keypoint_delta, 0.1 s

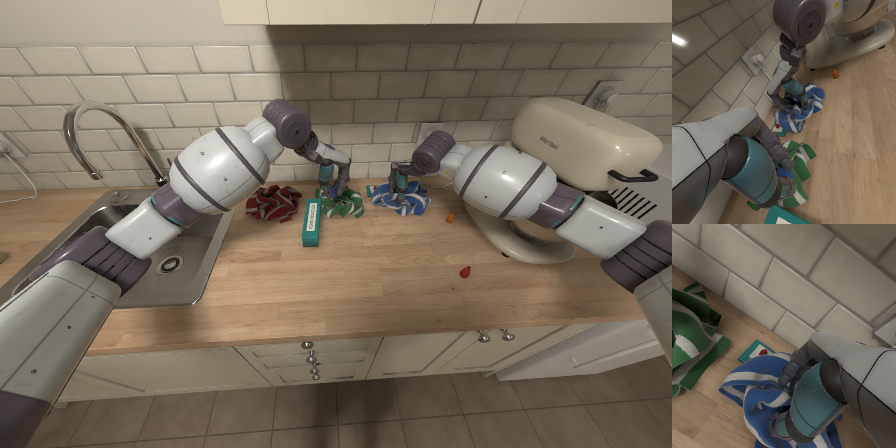R 222 505 660, -1 100 -1, -9 0 100, 44, tips 22 24 153, 30 89 155, 6 88 155. L -6 412 556, -1 100 1, -76 0 -65, 11, tips 22 -41 153, 31 -72 155, 6 -73 155. Base. Head -5 45. Camera 1449, 0 71 71, 100 0 0

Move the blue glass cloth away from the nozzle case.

R500500500499500508501500492t500504500i500493500m500495500 L500500500508500507491500492t502487497i499508498m500504499 B500500500
